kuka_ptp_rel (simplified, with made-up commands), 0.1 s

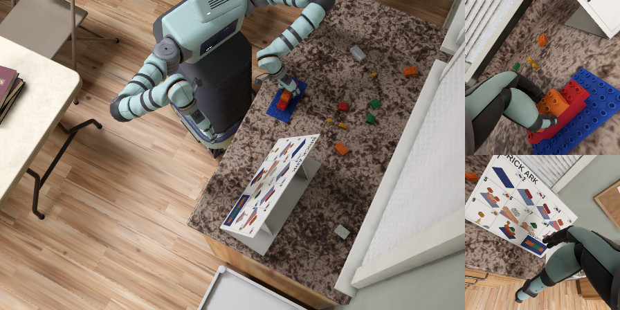R joints 108 90 -43 102 138 -126 85, 477 -316 290, 0 0 -100, 100 0 0, 81, tips 13 -10 103, 18 89 104, 3 90 105. L joints 126 50 -93 120 113 -108 153, 478 66 61, 0 2 -100, -93 -37 0, 27, tips 11 -18 104, 14 -57 105, 2 -57 104. Torso joints 165. Base. Camera 1076 -580 1870, -28 17 -95, 62 78 -5

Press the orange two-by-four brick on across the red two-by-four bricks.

R: PTP_REL {A1 -0.10, A2 0.11, A3 0.06, A4 0.05, A5 -0.01, A6 0.10, A7 -0.10}
L: PTP_REL {A1 0.03, A2 -0.08, A3 -0.02, A4 -0.01, A5 0.03, A6 -0.02, A7 0.07}
L: GRIP(28.3)
L: SET_thumb({thumb_x 0.4, thumb_y 1.4, thumb_z 0.2})
